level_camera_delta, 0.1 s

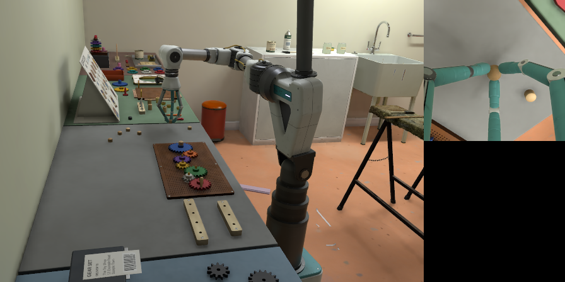R -154 576 1667, 0 100 0, 89 0 46, 14, tips 0 -13 199, 11 7 200, -13 7 199. Base. Camera 625, 2 37 93, 100 -6 0

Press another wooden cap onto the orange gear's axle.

R510461473500500500486t500507498i489495496m510495497 B500500500
